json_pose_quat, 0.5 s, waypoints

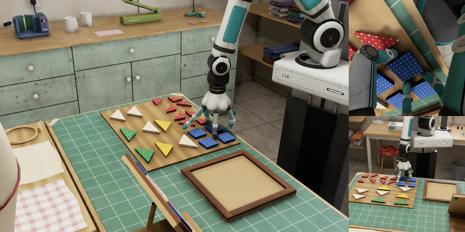R 348 -208 25, 0 0 -100, 24 97 0, 67, tips 0 -42 146, 113 -37 129, 24 34 146, -24 34 146, -112 -36 130. Base. Camera 1314 585 727, -61 -64 -47, -73 69 1
{"arm": {"position": [0.348, -0.208, 0.025], "rotation": [0.001, -0.122, -0.993, 0.000], "gripper": 0.067, "thumb": [0.000, -0.042, 0.146], "index": [0.113, -0.037, 0.129], "middle": [0.024, 0.034, 0.146], "ring": [-0.024, 0.034, 0.146], "little": [-0.112, -0.036, 0.130]}, "base": [0.000, 0.000, 0.000]}

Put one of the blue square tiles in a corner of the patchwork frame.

{"arm": {"position": [0.347, -0.209, 0.025], "rotation": [0.001, -0.122, -0.993, 0.001], "gripper": 0.058, "thumb": [0.000, -0.038, 0.146], "middle": [0.021, 0.030, 0.146], "ring": [-0.021, 0.030, 0.146], "little": [-0.113, -0.037, 0.129]}}
